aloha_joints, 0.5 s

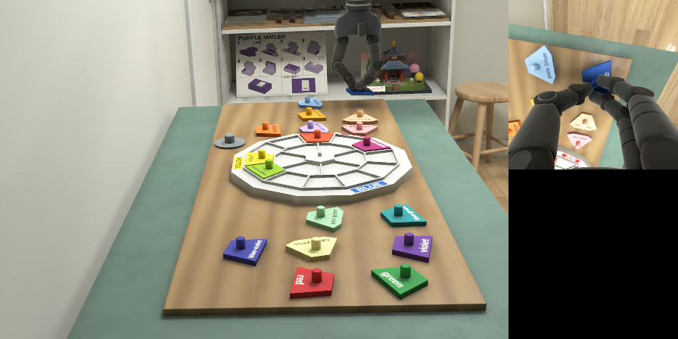R joints 134 58 -137 103 -76 19 -78, 716 -523 74, 1 0 -100, -90 -44 -1, 0, tips 0 -12 175, 15 15 178, -15 3 175. Torso joints 522. Base. Camera 265 1132 510, 38 -85 -36, -92 -39 -4
[2.335, 1.005, -2.396, 1.792, -1.335, 0.328, -1.363, 0.00, 0.000, -0.012, 0.175, 0.015, 0.015, 0.178, -0.015, 0.003, 0.175, 0.522, 0.000, 0.000, 0.000]

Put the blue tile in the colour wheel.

[2.330, 0.932, -2.294, 1.951, -1.337, 0.357, -0.858, 0.00, 0.000, -0.002, 0.171, 0.015, 0.003, 0.174, -0.015, 0.001, 0.174, 0.523, 0.000, 0.000, 0.000]
